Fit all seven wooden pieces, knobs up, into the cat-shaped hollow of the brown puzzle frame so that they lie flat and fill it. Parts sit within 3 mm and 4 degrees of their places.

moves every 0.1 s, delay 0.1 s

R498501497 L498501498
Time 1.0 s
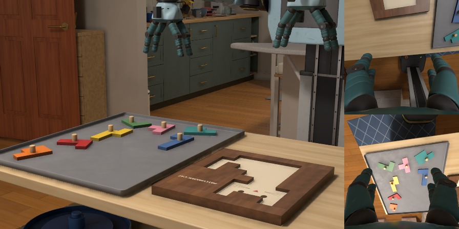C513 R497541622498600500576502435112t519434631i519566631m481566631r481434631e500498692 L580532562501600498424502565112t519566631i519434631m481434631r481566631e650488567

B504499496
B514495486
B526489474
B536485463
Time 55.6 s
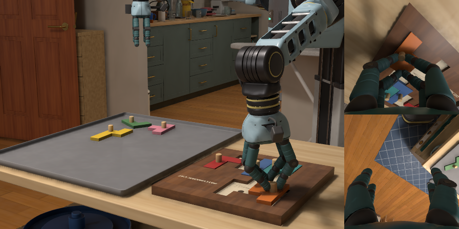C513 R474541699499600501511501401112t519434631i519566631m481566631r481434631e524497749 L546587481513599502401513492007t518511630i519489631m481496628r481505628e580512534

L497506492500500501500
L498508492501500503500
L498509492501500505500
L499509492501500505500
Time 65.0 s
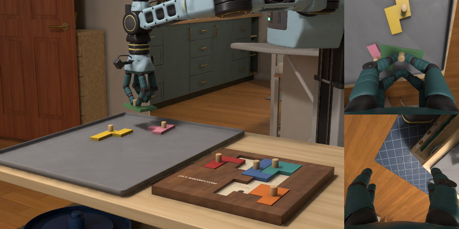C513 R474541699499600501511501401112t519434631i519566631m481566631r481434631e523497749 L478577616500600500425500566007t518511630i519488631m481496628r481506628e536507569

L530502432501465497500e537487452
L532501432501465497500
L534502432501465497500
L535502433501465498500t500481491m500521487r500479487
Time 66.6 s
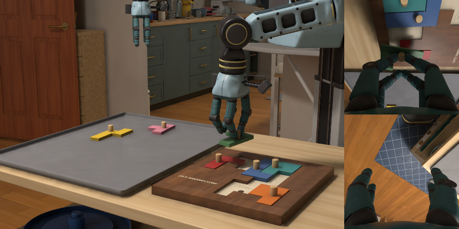C513 R474541699499600501511501401112t519434631i519566631m481566631r481434631e523497749 L534577531498600508445506417007t518511630i519488631m481496628r481506628e606507532

L506515490501492499500e517502503
L501520495e511500502
L499521498
L499518498
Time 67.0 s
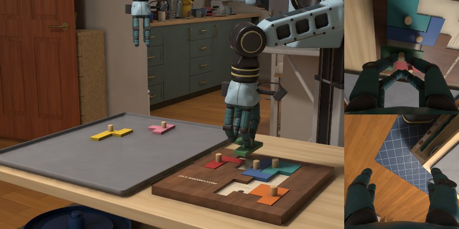C513 R474541699499600501511501401112t519434631i519566631m481566631r481434631e523497749 L538582526498600509457507410007t518511630i519488631m481496628r481506628e608508532

L499512498500500500500
hold
L498504499
hold
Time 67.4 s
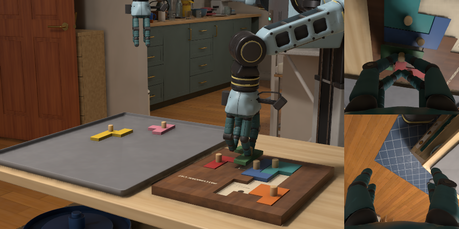C513 R474541699499600501511501401112t519434631i519566631m481566631r481434631e523497749 L539585526498600509457507410007t518511630i519488631m481496628r481506628e608508532

hold
hold
L498504498501499500500
L499506497502499499500
L499508497502499499500
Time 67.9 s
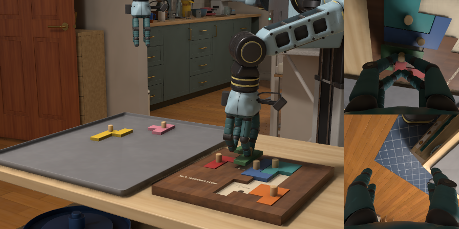C513 R474541699499600501511501401112t519434631i519566631m481566631r481434631e523497749 L538585526497600509458507410007t518511630i519488631m481496628r481506628e608508532

L499508498t501482492
L498507499
L498505498
L499504496
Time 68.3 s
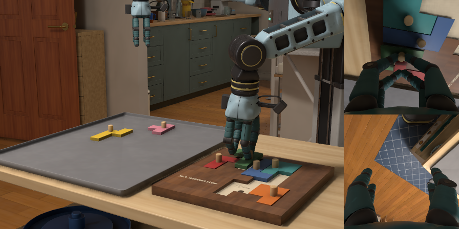C513 R474541699499600501511501401112t519434631i519566631m481566631r481434631e523497749 L539587526498600510458508409007t519511631i519488631m481496628r481506628e607508532

L500504494
Li500530482m500520488r500480488
L499504496
L498505498499500499500t499483492m500519488
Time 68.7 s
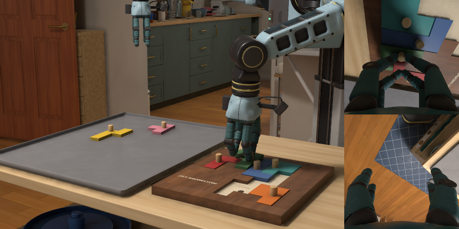C513 R474541699499600501511501401112t519434631i519566631m481566631r481434631e523497749 L539587525498599510458508409007t519511631i519488631m481496628r481506628e607508532

L497507499497500498500r500481488
L497508500496500498500r500481489
L497508500496500498500i500529483
L497507500497500498500
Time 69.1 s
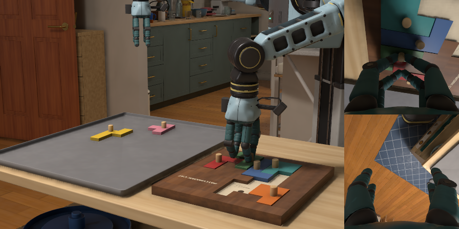C513 R474541699499600501511501401112t519434631i519566631m481566631r481434631e523497749 L539589525500600506459505409007t518511630i519488631m481496628r481506628e606508532

L497506500498500498500
hold
L498504499
hold
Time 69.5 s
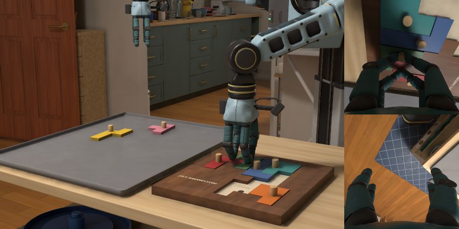C513 R474541699499600501511501401112t519434631i519566631m481566631r481434631e523497749 L539590525502600503459503409007t518511631i519488631m481496628r481506628e604508532

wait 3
L498504498
hold
hold
Lt501488495i500523488m500515492r500485492
Lt500496499i500508497m500505498r500495498
Lt500501500i500499500m500499500r500501500
L499505498t500503500i500497500m500497500r500503500
Lt500503500i500497500m500497500r500503500
hold
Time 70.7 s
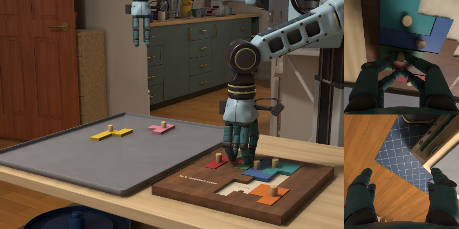C513 R474541699499600501511501401112t519434631i519566631m481566631r481434631e523497749 L539590525502600503459503409012t518513630i519485631m481493629r481509629e604508532

hold
Lt500503501
hold
Lt500504501
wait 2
L498492498t500508501i500497500m500493501r500506501
L497482499t500509501m500491502r500508502
L490478507500498500500t500505500i500497500m500491502r500508502
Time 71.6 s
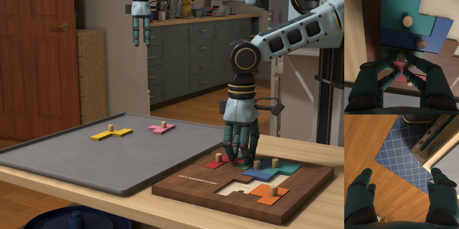C513 R474541699499600501511501401112t519434631i519566631m481566631r481434631e523497749 L539589525502600503459503409018t518517631i519483631m481490629r481511629e605508532

L480483517500496500500t500499500m500494502
L468488529500494500500m500496501r500504501
L460493539500492500500
L455496546500490500500
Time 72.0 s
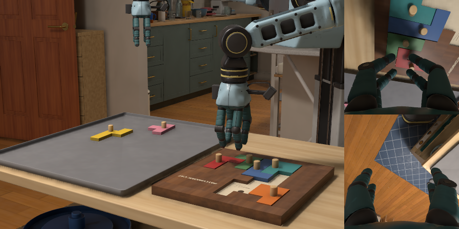C513 R474541699499600501511501401112t519434631i519566631m481566631r481434631e523497749 L533581531501600502463503407024t518521631i519480631m481482631r481518631e602508532

L455498551500489500500m500499500
Re509498515 L456500554500489500500e460492504
L458501556500490501500e457491508
L460501557500490501500e456491511
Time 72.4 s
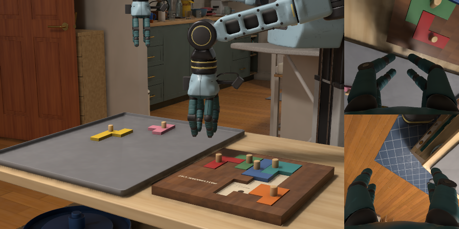C513 R474541699499600501511501401112t519434631i519566631m481566631r481434631e523497749 L518580549501600502475502403024t518520631i519480631m481480631r481520631e587507532

L462502559500490501500e454494515
L465502561501490500500e454494519
L467502562501489500500e454494523
L470502563500489501500
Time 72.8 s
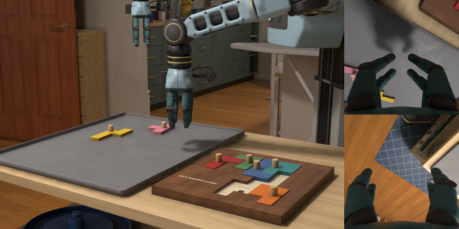C513 R474541699499600501511501401112t519434631i519566631m481566631r481434631e524497749 L503579573501600501489501401024t518520631i519480631m481480631r481520631e564505540

L473503564500490501500
L477504561500491501500
L481504555501492500500
L486505544501493501500
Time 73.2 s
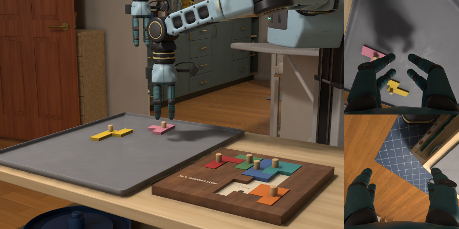C513 R474541699499600501511501401112t519434631i519566631m481566631r481434631e524497749 L494580593500600500500500400024t518520631i519480631m481480631r481520631e552505548

L490506533
L494505519500498501500
L496503508500499500500
hold
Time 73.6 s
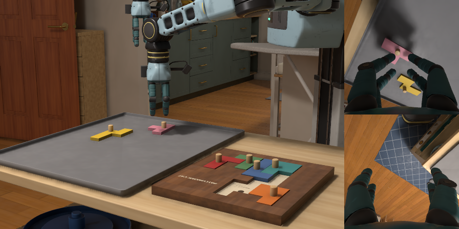C513 R474541699499600501511501401112t519434631i519566631m481566631r481434631e523497749 L491581607500600500507500400024t518520631i519480631m481480631r481520631e545506556

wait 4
L498501499
hold
hold
hold
L496507502
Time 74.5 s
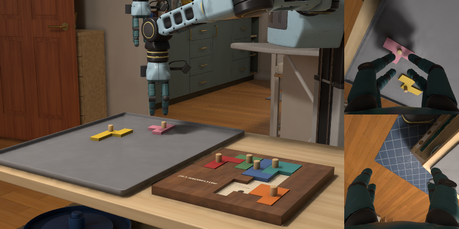C513 R474541699499600501511501401112t519434631i519566631m481566631r481434631e524497749 L491581607500600500507500400024t518520631i519480631m481480631r481520631e544506557

L493513504
L494516504
L496517502
L498517500
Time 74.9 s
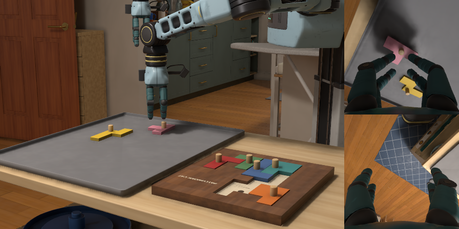C513 R473541699499600501511501401112t519434631i519566631m481566631r481434631e523497749 L489585608500600500507500400024t518520631i519480631m481480631r481520631e543509559

L498518499t500499500i500502500m500501500r500499500
L498516499t500495499i500507498m500507498r500494498e496498505
L498512499t500495500i500505500m500505500r500495500e497497504
L498508500t500495500i500505500m500505500r500495500e498495503
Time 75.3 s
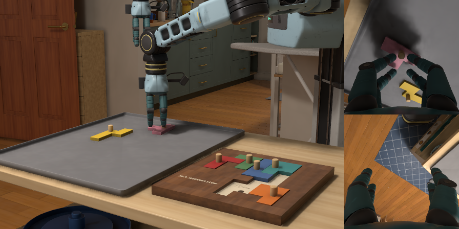C513 R474541699499600501511501401112t519434631i519566631m481566631r481434631e524497749 L489590608500600500507500400016t518516631i519484630m481484630r481516630e542511560

Lt500496501i500504501m500503501r500497501e498494503
L499504499t500495500i500504500m500504500r500496500
Lt500499500i500501500m500505500r500495500
Lt500490495i500516493m500514494r500486494
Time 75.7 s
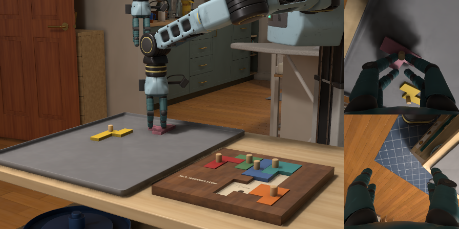C513 R474541699499600501511501401112t519434631i519566631m481566631r481434631e523496749 L489591608500600500507500400010t518513632i519486632m481488631r481513631e542510560

Lt500481490i500529483m500526485r500474485
Lt500478488i500533479m500527482r500473482
L498500499t500481490i500530482m500522486r500479486
L498493499t500488494i500519489m500519489r500481489
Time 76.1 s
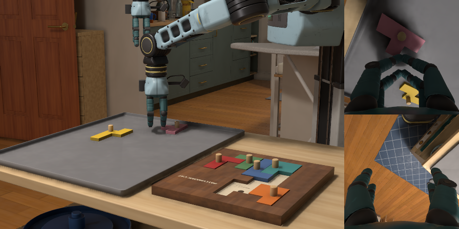C513 R474541699499600501511501401112t519434631i519566631m481566631r481434631e523496749 L489591608500600500507500400000t518506628i519496628m481495628r481505628e542510560

L498484500i500520488m500520488r500480488
L498481500t500503502i500498502m500499501r500501501
L498488499t500497499i500508497m500509496r500492496
L498496499t500490495i500517491m500518490r500482491
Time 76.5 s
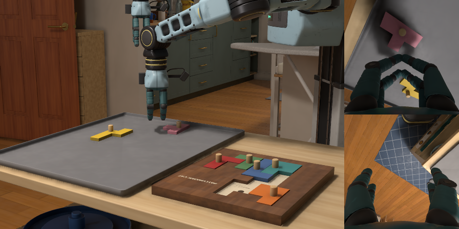C513 R474541699499600501511501401112t519434631i519566631m481566631r481434631e524496749 L489585609499600500507500400000t518507629i519494629m481494629r481506629e543508559

Lt500502501i500498501m500498501r500502501
Lt500501501i500499501m500500501r500500501
L505500499t500502501i500498501m500499501r500501501
R499501498 L524494500t501504501i500495501m500496501r500504501
R499501498 L537489501t501509501i500490501m500491501r500509501
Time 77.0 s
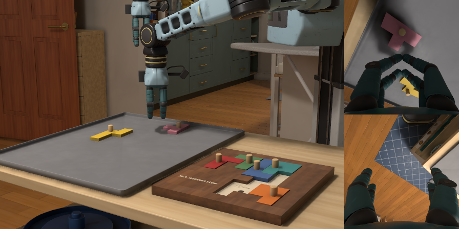C513 R474541699499600501511501401112t519434631i519566631m481566631r481434631e523496749 L490585608500600500507500400000t518509630i519494630m481493630r481507630e543508559

L530491501t500510501i500487501m500488501r500512501
hold
Lt500504500m500494500
hold
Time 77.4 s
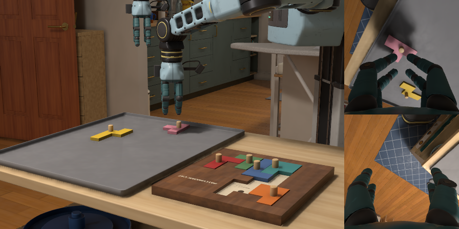C513 R474541699499600501511501401112t519434631i519566631m481566631r481434631e524496749 L500581609499600500507500400020t518518631i519482631m481483631r481518631e548505553

hold
L499511499
L499521500501500499500
L498525500
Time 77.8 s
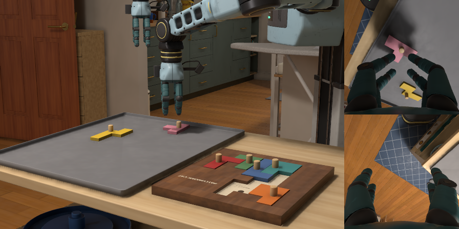C513 R474541699499600501511501401112t519434631i519566631m481566631r481434631e523496749 L500582609500600500507500400024t519520631i519480631m481480631r481520631e548506553

L497522500r500499500
L498517499t500496499i500506498m500507498r500493498
L499512499t500496500i500504500m500505500r500495500
L499509499t500496500r500495500
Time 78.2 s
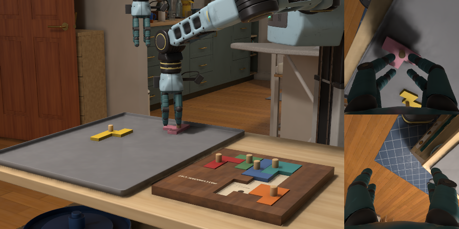C513 R474541699499600501511501401112t519434631i519566631m481566631r481434631e524496749 L500589609501600500507500400022t519519631i519481631m481481631r481519631e547509554

Lt500496501i500502501m500503501r500497501
Lt500496500i500503500m500504500r500496500
Lt500495500i500504500m500504500r500495500
Lt500496500i500504500m500504500
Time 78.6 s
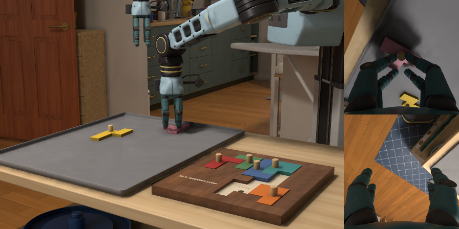C513 R474541699499600501511501401112t519434631i519566631m481566631r481434631e524496749 L500591609500600500507500400013t519514631i519485631m481486631r481513631e546510555

Lt500495498i500507497m500507497r500493497
Lt500485492i500523488m500521488r500479488
L499501499t500478487i500534479m500530480r500470479
L499494499t500481489i500530482m500524484r500476484
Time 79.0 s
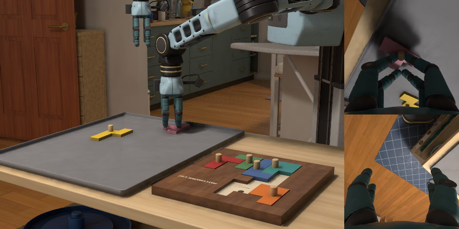C513 R474541699499600501511501401112t519434631i519566631m481566631r481434631e524496749 L500591609500600500507500400008t519511631i519487630m481494629r481506629e546510555

L498484499t500481490i500531482m500524485r500476485
L498475500t500480489i500532480m500525483r500475483
L498470500i500534479m500526482r500474482
L499474500
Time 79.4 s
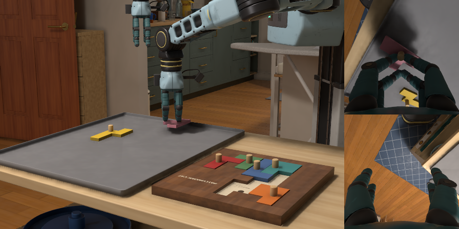C513 R474541699499600501511501401112t519434631i519566631m481566631r481434631e524496749 L500586609500600500507500400007t519510630i519487630m481495628r481505628e547508553

L499481499
L498491499
L498497499
hold
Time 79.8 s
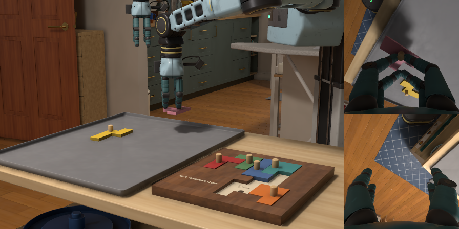C513 R474541699499600501511501401112t519434631i519566631m481566631r481434631e524496749 L500578609500600500507500400007t519510630i519487630m481495628r481505628e548505552

hold
Re509498515 L499500486500510499500e503490497
L500499471499521499500
L502499453499534499500
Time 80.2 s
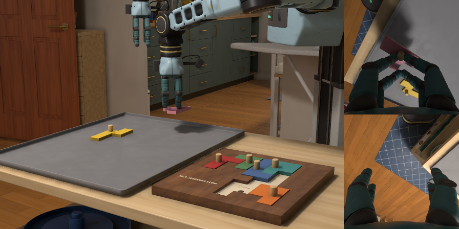C513 R474541699499600501511501401112t519434631i519566631m481566631r481434631e524496749 L500577607501600500501500400007t519510630i519487630m481495628r481505628e550503550

L505500440499544499500
L507500431499551499500
L508501426499554500500
L510502425499554500500
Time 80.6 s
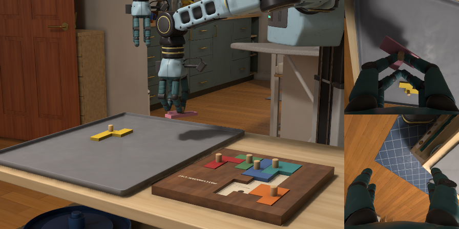C513 R474541699499600501511501401112t519434631i519566631m481566631r481434631e524496749 L502576585501600499449499414007t519510630i519487630m481495628r481505628e563503541

L511502424499554500500
L513502425498554500500
L515502425498554500500
L517503425498554500500
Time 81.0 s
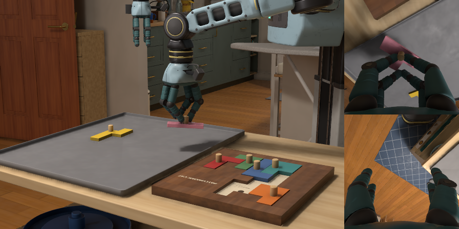C513 R474541699499600501511501401112t519434631i519566631m481566631r481434631e524496749 L507576559499600498406498465007t519510630i519487630m481495628r481505628e578504534

L518503425499554500500
L520503425499554500500
L522503426499554501500
L525503426499554501500
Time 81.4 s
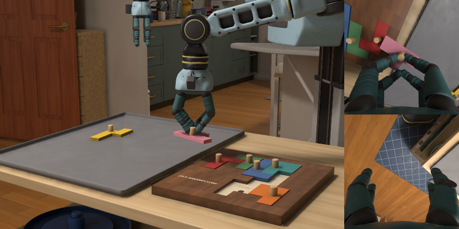C513 R474541699499600501511501401112t519434631i519566631m481566631r481434631e524496749 L514576535497600498403497523007t519510630i519487630m481495628r481505628e586505532

L526503427499554501500
L527504428499555501500
L527505431500554501500
L525507439500550500500
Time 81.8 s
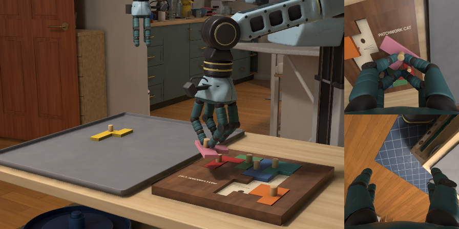C513 R474541699499600501511501401112t519434631i519566631m481566631r481434631e524496749 L523576510495600501438496578007t519510630i519487630m481495628r481505628e593506532

L521508450500544500500
L515510464500534500500
L509512475500524500500
L504517485500513500500t500481490i500534478m500526483
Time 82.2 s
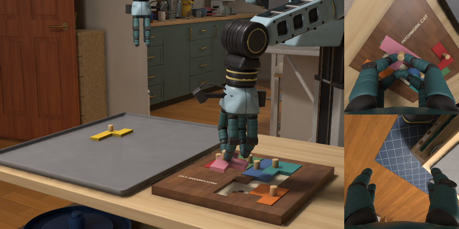C513 R474541699499600501511501401112t519434631i519566631m481566631r481434631e524496749 L532578492495600504488496599007t519510630i519487630m481495628r481505628e590507532

L500521492
L499522495
L498519496
L498514496
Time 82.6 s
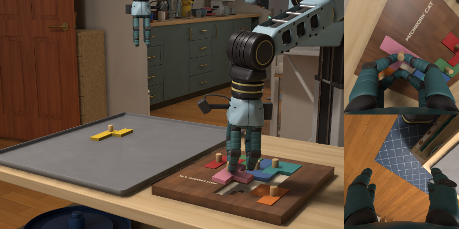C513 R474541699499600501511501401112t519434631i519566631m481566631r481434631e524496749 L534583489495600504500496600007t519510630i519487630m481495628r481505628e588508532

hold
hold
hold
L498505496499501499500
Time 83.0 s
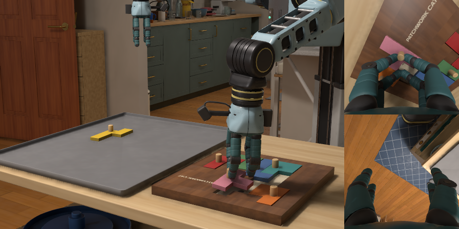C513 R474541699499600501511501401112t519434631i519566631m481566631r481434631e524496749 L534586489495600504500496600007t519510630i519487630m481495628r481505628e587509532

L498506496498501499500
L498508496498501499500
L498509496
L498509496
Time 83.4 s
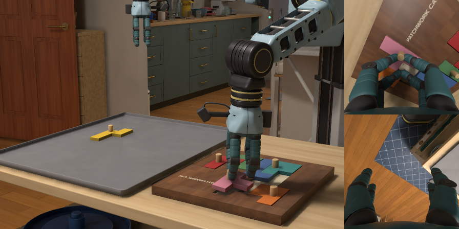C513 R474541699499600501511501401112t519434631i519566631m481566631r481434631e524496749 L534586489496600501501499600007t519510630i519487630m481495628r481505628e587509532

hold
L498505493
L499504491
hold
